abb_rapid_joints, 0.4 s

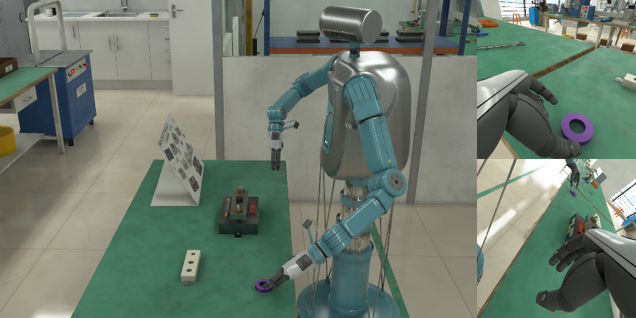R joints 48 54 -78 120 68 -44 -23, 320 -119 103, 0 2 -100, 14 99 2, 44, tips 15 17 125, 24 76 126, 7 77 126. L joints -17 29 41 73 79 -34 4, 332 625 45, 60 -35 -72, -50 -87 0, 46, tips 15 -5 124, 15 -89 126, 7 -43 74. Torso joints 379. Base. Camera 348 1991 983, 6 -93 -38, -100 -6 -1
T_ROB_R: MoveAbsJ [48.0,54.1,-78.4,120.0,67.6,-44.2,-22.7], vmax, fine, tool0;
T_ROB_R: g_MoveTo 44.3;
T_ROB_R: Set_thumb [15.3,17.3,124.6];
T_ROB_R: Set_index [24.3,76.3,125.6];
T_ROB_R: Set_middle [6.5,76.9,125.9];
T_ROB_L: MoveAbsJ [-16.6,29.4,41.4,72.8,79.5,-34.3,3.6], vmax, fine, tool0;
T_ROB_L: g_MoveTo 45.9;
T_ROB_L: Set_thumb [15.0,-5.2,124.2];
T_ROB_L: Set_index [15.3,-88.9,125.6];
T_ROB_L: Set_middle [6.6,-43.4,73.6];
Set_torso [379.2];
Set_base [0.0,0.0,0.0];

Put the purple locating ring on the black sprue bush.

T_ROB_R: MoveAbsJ [47.9,54.1,-78.4,120.1,67.6,-44.2,-22.7], vmax, fine, tool0;
T_ROB_R: g_MoveTo 44.4;
T_ROB_R: Set_thumb [15.4,17.0,124.6];
T_ROB_R: Set_index [24.2,76.4,125.6];
T_ROB_R: Set_middle [6.5,76.9,125.8];
T_ROB_L: MoveAbsJ [-11.6,28.5,38.0,68.0,78.3,-31.8,0.9], vmax, fine, tool0;
T_ROB_L: g_MoveTo 46.2;
T_ROB_L: Set_thumb [15.0,-5.0,124.2];
T_ROB_L: Set_index [15.4,-89.1,125.6];
T_ROB_L: Set_middle [6.6,-43.5,73.7];
